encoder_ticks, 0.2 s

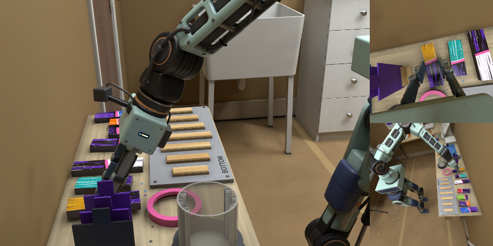R joints -45 67 -48 97 -79 -27 -61, 673 93 38, 50 -2 -87, -2 -100 0, 39. Torso joints 429. Base. Camera 631 745 457, -15 -90 -41, -98 18 -4
1536,2815,1502,3149,1149,1737,1354,39,429,0,0,2048

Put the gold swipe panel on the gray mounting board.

1525,2784,1478,3175,1117,1721,1368,0,428,0,0,2048
